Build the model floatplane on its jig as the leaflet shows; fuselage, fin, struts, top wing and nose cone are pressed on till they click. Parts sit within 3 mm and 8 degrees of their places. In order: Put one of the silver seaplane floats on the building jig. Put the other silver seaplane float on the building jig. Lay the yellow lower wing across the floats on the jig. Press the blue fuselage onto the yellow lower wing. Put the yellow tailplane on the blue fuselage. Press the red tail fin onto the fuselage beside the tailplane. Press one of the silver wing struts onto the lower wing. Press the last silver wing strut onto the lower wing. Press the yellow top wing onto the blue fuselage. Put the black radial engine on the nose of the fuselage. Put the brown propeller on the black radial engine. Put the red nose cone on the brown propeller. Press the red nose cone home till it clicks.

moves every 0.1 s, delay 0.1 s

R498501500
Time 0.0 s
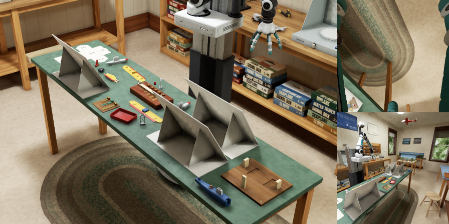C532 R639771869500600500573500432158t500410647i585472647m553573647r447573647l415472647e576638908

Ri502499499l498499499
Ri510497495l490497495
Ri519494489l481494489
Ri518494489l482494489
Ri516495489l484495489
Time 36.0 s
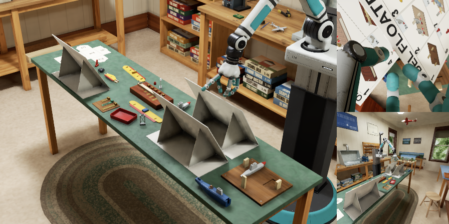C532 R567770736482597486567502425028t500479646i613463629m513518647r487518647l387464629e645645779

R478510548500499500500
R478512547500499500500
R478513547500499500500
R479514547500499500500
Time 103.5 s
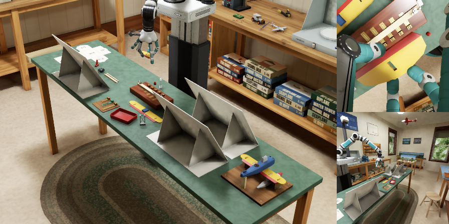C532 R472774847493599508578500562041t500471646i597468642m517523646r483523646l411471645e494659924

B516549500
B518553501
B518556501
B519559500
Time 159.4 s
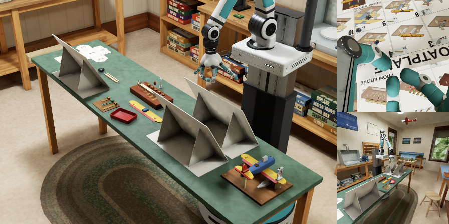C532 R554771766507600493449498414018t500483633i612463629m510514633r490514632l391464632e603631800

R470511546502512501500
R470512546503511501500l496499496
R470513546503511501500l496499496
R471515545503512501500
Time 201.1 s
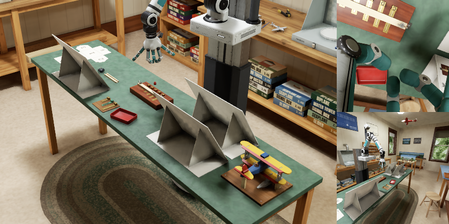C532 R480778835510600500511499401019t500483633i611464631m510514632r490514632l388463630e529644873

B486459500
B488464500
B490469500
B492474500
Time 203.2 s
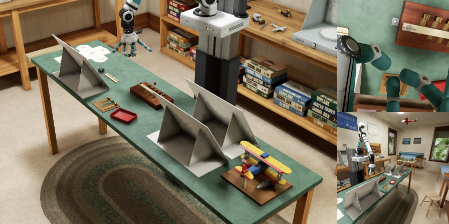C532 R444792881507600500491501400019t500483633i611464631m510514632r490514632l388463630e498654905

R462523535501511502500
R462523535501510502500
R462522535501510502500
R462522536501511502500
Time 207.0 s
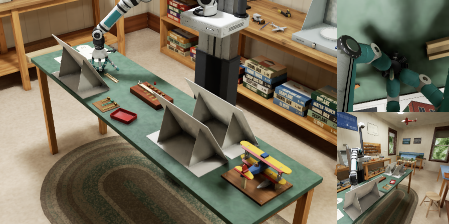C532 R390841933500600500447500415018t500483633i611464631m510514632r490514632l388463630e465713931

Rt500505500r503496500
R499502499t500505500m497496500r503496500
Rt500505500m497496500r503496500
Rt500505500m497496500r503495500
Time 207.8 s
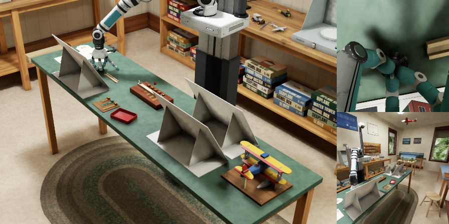C532 R390841933500600500447500415003t500490633i611464631m507508633r494507634l388463630e465713931

Ri495502505r504496495l507502506
Rt500503498i493502506m496497497r503498497l508502506
Rt500503498i493502505r504498497l507502506
Rt500504497i495501504m496497496r505497496l506502505
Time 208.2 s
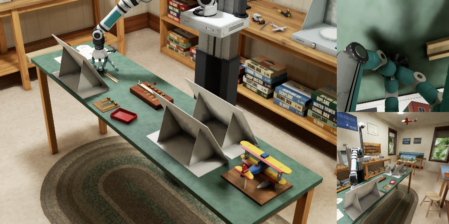C532 R390841933500600500447500415002t500492632i605466636m506507632r493506633l395465636e465713931

Ri496501503m496496496l506502504
Ri495501503l504502503
Ri498501501
R499497499i499500501r506497496l504501502
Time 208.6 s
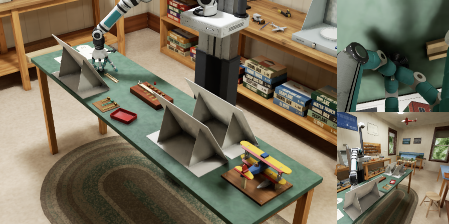C532 R390841933500600500447500415002t500492632i599468641m506507632r493506632l400468640e465713931

R498489499i497501502l503501502
R499484498
R502486495i498501501l503501502
R506487487500500501500l502501501
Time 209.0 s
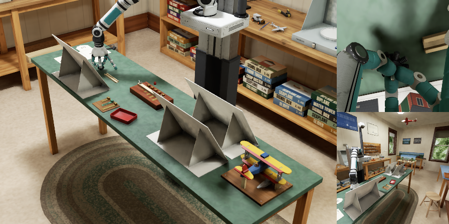C532 R390836933500600500447500415002t500492632i596469642m506507632r493506632l403468642e466709931

R511485479500499501500i499500500
R516482471500498500500i498501501l501500500
R519480464499498500500i497501502l502500501
R522479460499498501500i497501502r506498496l503501501
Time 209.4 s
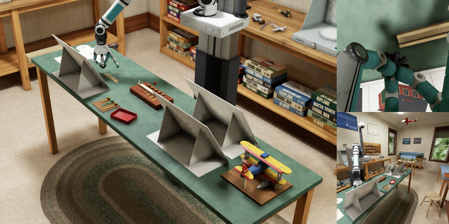C532 R396828923499600500449499414002t500492632i595469643m506507632r493506632l406469643e467698926

R523478458499497501500t500505497
R523478457499497501500t500504497i499500500l502501501
R523478457499497500500t500505497r507497496l503501501
R524478458499496500500t500504497r507498496
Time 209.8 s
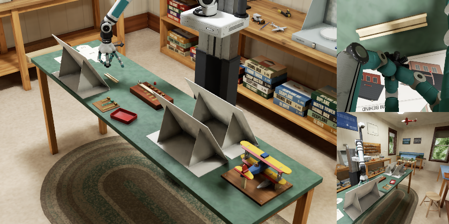C532 R406818905497600498452497412001t500493632i592470644m506507632r493506632l409470644e473683917

R524479458499495502500t500505496i498501501r507497495
R524479458498495502500t500504497r507498496
R524479458497493502500i497501501
R524479459497492503500
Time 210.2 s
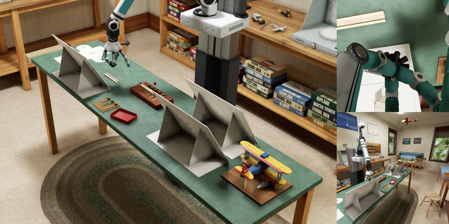C532 R417808887494600496459493409001t500493632i591471645m507507633r494507633l411471645e481671908

R524479459498491504500
R525478458498490505500
R525478458497490505500
R525479459497489505500t499504497
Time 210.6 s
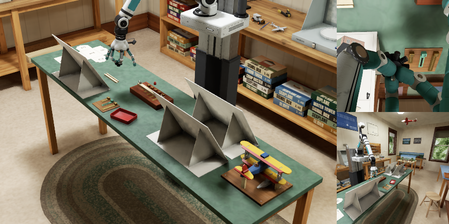C532 R429798869487599491473488405002t500493632i589471645m507507633r494507633l411471645e492661902

R525479459498488506500
R525479459498488506500t499504497
R525479459498488506500t499504497
R525479460498487507500t499504497
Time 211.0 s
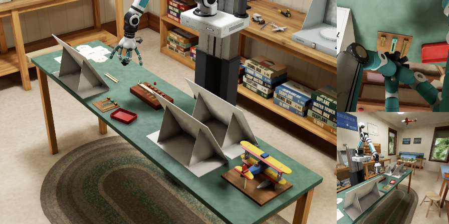C532 R440788852480597485491483402002t500493632i589471645m507507633r494507633l411471645e504652897

R525479459498487508500
R525479459498487509500
R525479459499487509500
R525479460499486509500
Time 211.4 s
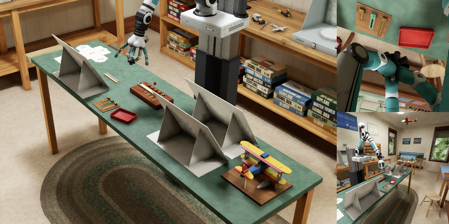C532 R451778834471593478513481403002t500493632i589471645m507507633r494507633l411471645e515646894

R524480461499486509500
R522482464500488509500t499505496m495495495r508498495
R520484467500489509500t499504497m495496496
R516486472500491507500t499504497
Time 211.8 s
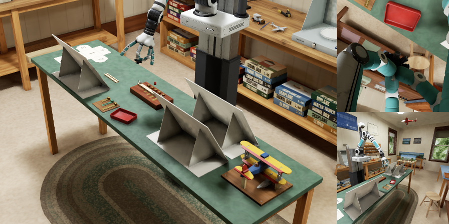C532 R462769818463589472534484407001t500493632i589471645m507507633r494507633l411471645e525643892

R512489478500493506500t499504497
R507493485500495504500
hold
hold
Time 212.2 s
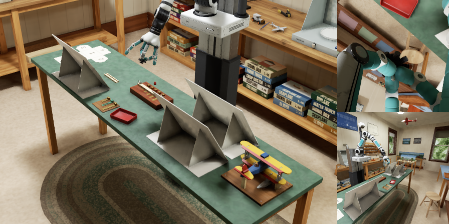C532 R467764809460586468544487411002t500493632i589471645m507507633r494507633l411471645e529642890

R498501500
hold
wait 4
B500501500
B499504500
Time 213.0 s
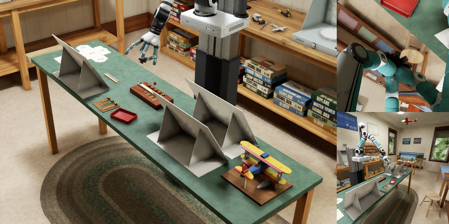C532 R467764810460586468544487411002t500493632i589471645m507507633r494507633l411471645e530642891

B497509500
R498501499t499504497r509499495 B496515500
B495520500
B494524500
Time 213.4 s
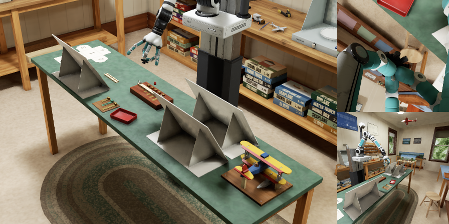C532 R471764807460586468544487411001t500493632i589471645m507507633r494507633l411471645e533642889

B493528499
Rt499504497r505496496 B491532499
B490536500
B489540500
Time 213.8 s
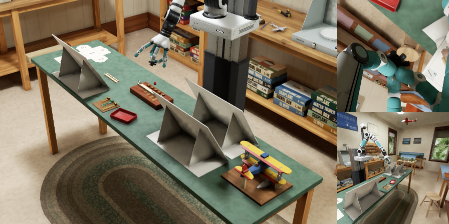C532 R483764801460586468544487411001t500493632i589471645m507506632r496508632l411471645e543642883

B489543500
B488546499
Rt499505497m494496495r504496496 B487549499
B486552500
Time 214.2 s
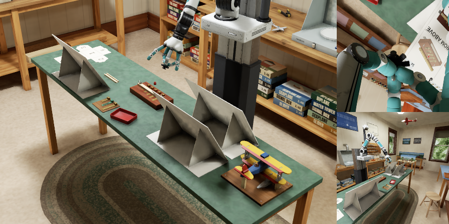C532 R500764792460586468544487411001t500493632i589471645m507506632r496508632l411471645e560642874

Rt499505497m494495495r504495496 B485554500
Rt499505496 B485555499
Rt499505496 B485556499
Rt499505496m494495494 B485557500
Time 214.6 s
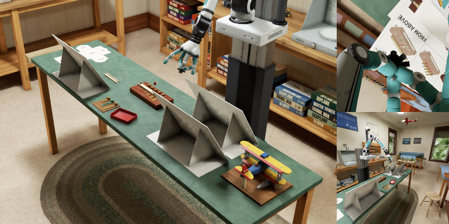C532 R521764780460586468543487411001t500493632i589471645m506506633r496508632l411471645e581642862

B485557500
B485557499
B485556499
Rt499505496m493495494r503494496 B485555500
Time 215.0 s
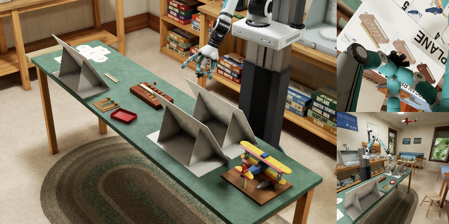C532 R543764768460586468543487411001t500493632i589471645m506506633r496508632l411471645e604642850

B486553500
B487552499
B488550498
B488547499
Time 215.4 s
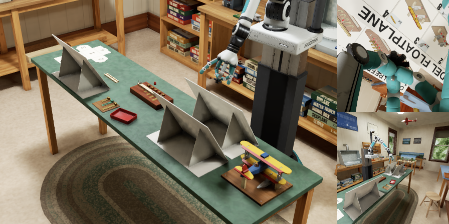C532 R565765754459586469543488411000t500493632i589471645m506506633r495508632l411471645e625642838

B488543500
B489540500
B490536500
B491533500
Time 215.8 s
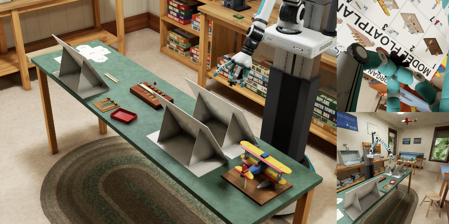C532 R581764747459586468543487411000t500493632i589471645m506506633r495508632l411471645e642641830

B492529500
B494524500
B496519501
Rt499505495r502494496 B497515501
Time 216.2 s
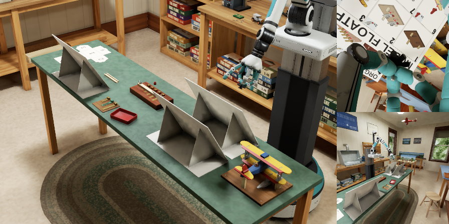C532 R591764741459586468543487411000t500493632i589471645m506506633r495508632l411471645e654641824

R501500499 B498510500
B499505500
hold
hold
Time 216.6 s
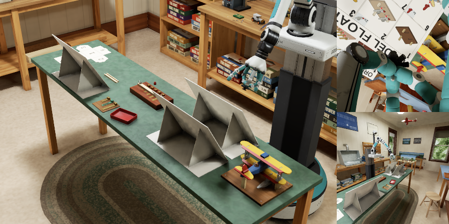C532 R594764738459586468543487411000t500493632i589471645m506506632r495507632l411471645e659641821

hold
hold
R505501490500498502500
R510503479500495505500
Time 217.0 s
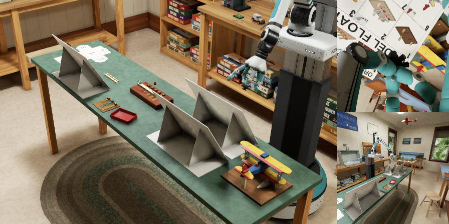C532 R595764738459586468543487411000t500492632i589471645m506506632r495507632l411471645e659641821

R515505469501492508500
R518506463501490510500
R521508459501489512500
R522510457501487514500t499506496m493495493r503493496
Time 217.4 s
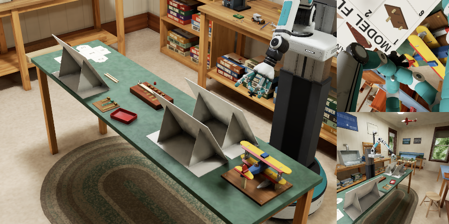C532 R602767724453581464555495417000t500492632i589471645m506506632r495507632l411471645e661644814

R523513458502485518500t499506496
R523516461503484521500t499506496
R524520465504483523500t499507495r503494496
R523523469506482525500
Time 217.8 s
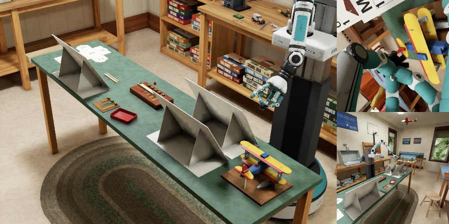C532 R612774705442568456571516432000t500492632i589471645m505506632r494507632l411471645e665653800

R520526474507483527500t499507495r503495497
R517528479507484528500
R515530482508486529500
R514531485509488529500
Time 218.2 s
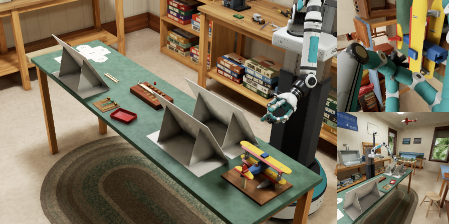C532 R620785693431548446572552454000t500493632i589471645m505506632r494507632l411471645e671668786

R514531486510490529500
R512531487510491530500
R511530488510493529500
R510529489510495526500
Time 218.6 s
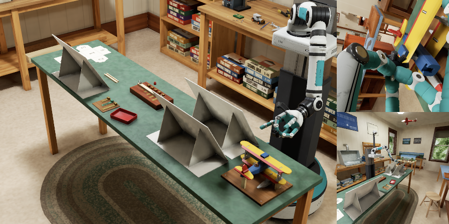C532 R625798686423524441547584474000t500493632i589471645m505506632r494507632l411471645e676691774

R508525491508497523500
R507521492507498519500
R504517494505499515500t499506495m494494492r502495498
R501513495504499511500
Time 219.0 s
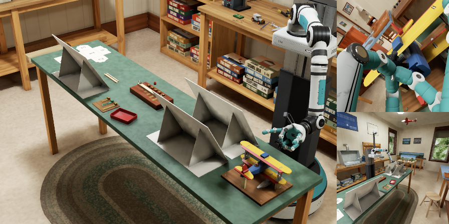C532 R629808681421506439518597487000t500493632i589471645m505506632r494507632l411471645e680713770

R496513494
R492511494
R493507497
hold
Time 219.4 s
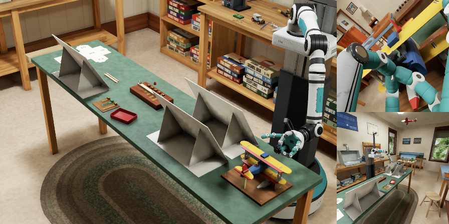C532 R627814678421502439511599489000t500493632i589471645m505506632r494507632l411471645e679725770

hold
hold
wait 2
R501497502
R502496503
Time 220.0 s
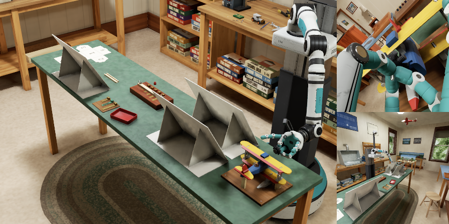C532 R627814678421502439511599489000t500493632i589471645m505506632r494507632l411471645e678725770

hold
R500498501500500501500
hold
hold
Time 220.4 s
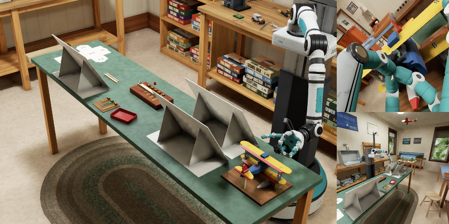C532 R627813678421502439511599489000t500493632i589471645m505506632r494507632l411471645e679725770

R497503501t499507495r501496499
R494507501501501501500
R493507501501501502500
R495505500
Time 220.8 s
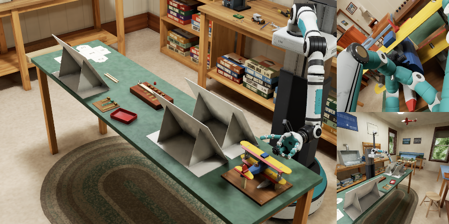C532 R625816678420502439509599490000t500493632i589471645m505506632r494507632l411471645e678727770

hold
hold
hold
R499499501501500500500
R497500499
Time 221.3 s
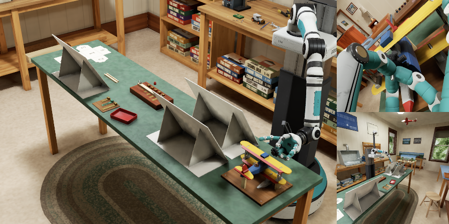C532 R625817678420501439509599490000t500493632i589471645m505506632r494507632l411471645e677730771

R496500498501500500500
R497502499
R498502500501500501500
R499503501
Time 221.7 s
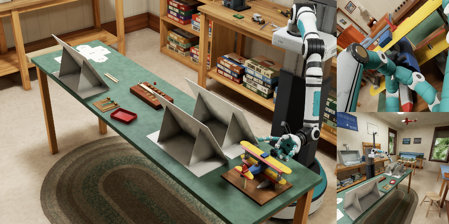C532 R623817677421502439509599492000t500493632i589471645m505506632r494507632l411471645e677731771

R500504502
R500505502
R500504501
R500504501
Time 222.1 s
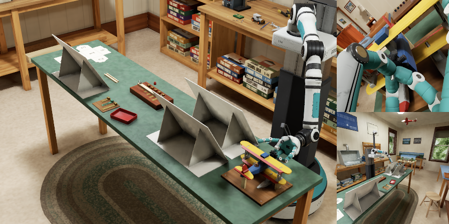C532 R623820677420502439508599493000t500493632i589471645m505506632r494507632l411471645e677733771

R500504502
R500504502
R500504502
R500504502
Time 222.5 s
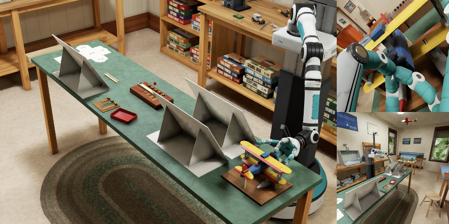C532 R623822677420502439508599493000t500493632i589471645m505506632r494507632l411471645e677736772

R500504502
R500505502
R500505502
R501504502
